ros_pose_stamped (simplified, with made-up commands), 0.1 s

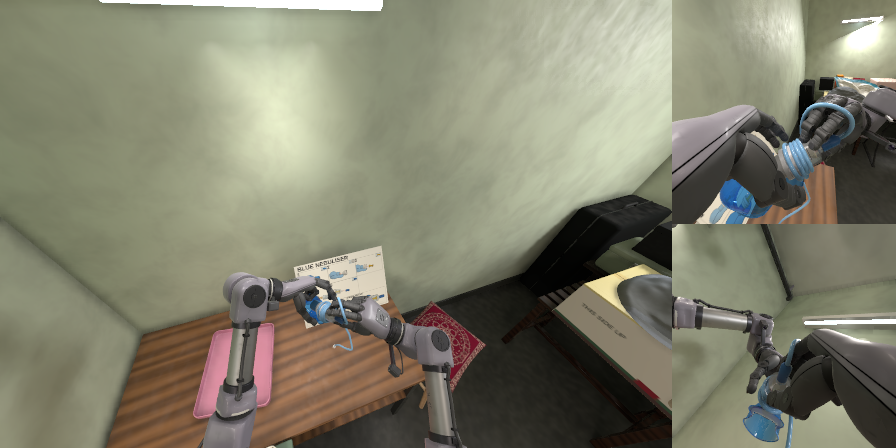R 542 41 465, 21 93 -30, 3 30 95, 26, tips 19 27 125, 22 69 126, 5 68 126, -12 43 56, -28 40 51. L 565 79 455, -19 -57 -80, -85 50 -16, 66, tips 15 -6 124, 24 -88 125, 5 -87 125, -11 -40 66, -27 -38 60. Base. Head 6 40. Camera 245 9 1028, 76 8 -64, 10 -99 0
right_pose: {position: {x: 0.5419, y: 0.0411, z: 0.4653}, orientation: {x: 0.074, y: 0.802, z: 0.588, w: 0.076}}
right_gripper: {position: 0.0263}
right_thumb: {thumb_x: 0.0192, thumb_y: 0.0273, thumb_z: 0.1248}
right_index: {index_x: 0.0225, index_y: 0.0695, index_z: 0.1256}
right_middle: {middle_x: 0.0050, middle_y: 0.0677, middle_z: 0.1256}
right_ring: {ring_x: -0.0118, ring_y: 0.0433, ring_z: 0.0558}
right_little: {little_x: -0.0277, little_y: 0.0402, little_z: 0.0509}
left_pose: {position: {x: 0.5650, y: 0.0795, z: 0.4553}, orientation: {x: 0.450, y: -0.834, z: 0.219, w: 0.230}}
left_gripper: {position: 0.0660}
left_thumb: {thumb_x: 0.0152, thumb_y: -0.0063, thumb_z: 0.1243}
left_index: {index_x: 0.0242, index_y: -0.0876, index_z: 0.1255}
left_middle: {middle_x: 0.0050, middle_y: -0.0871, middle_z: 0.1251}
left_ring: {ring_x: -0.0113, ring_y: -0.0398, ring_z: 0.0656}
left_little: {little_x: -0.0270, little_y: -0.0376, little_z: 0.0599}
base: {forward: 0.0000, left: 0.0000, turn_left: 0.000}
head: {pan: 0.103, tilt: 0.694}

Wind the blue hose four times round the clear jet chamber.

right_pose: {position: {x: 0.5422, y: 0.0411, z: 0.4654}, orientation: {x: 0.074, y: 0.801, z: 0.588, w: 0.076}}
right_gripper: {position: 0.0108}
right_thumb: {thumb_x: 0.0223, thumb_y: 0.0752, thumb_z: 0.0999}
right_index: {index_x: 0.0205, index_y: 0.0456, index_z: 0.1169}
right_middle: {middle_x: 0.0050, middle_y: 0.0451, middle_z: 0.1146}
right_ring: {ring_x: -0.0117, ring_y: 0.0434, ring_z: 0.0558}
right_little: {little_x: -0.0276, little_y: 0.0403, little_z: 0.0509}
left_pose: {position: {x: 0.5669, y: 0.0807, z: 0.4563}, orientation: {x: 0.450, y: -0.835, z: 0.219, w: 0.229}}
left_gripper: {position: 0.0621}
left_thumb: {thumb_x: 0.0152, thumb_y: -0.0083, thumb_z: 0.1243}
left_index: {index_x: 0.0242, index_y: -0.0865, index_z: 0.1255}
left_middle: {middle_x: 0.0050, middle_y: -0.0853, middle_z: 0.1250}
left_little: {little_x: -0.0268, little_y: -0.0377, little_z: 0.0592}
base: {forward: 0.0001, left: 0.0001, turn_left: 0.000}
head: {pan: 0.101, tilt: 0.694}
